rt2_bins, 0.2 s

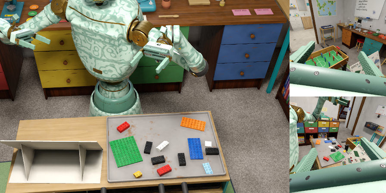R 416 -114 475, -7 99 -11, 91 11 39, 110. L 426 426 576, 99 -8 -11, -10 -97 -21, 110. Base. Camera 1378 904 1490, -63 -31 -71, -47 88 2

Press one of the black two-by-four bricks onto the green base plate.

0 128 128 128 128 128 128 0 132 118 124 129 129 118 0 128 128 128
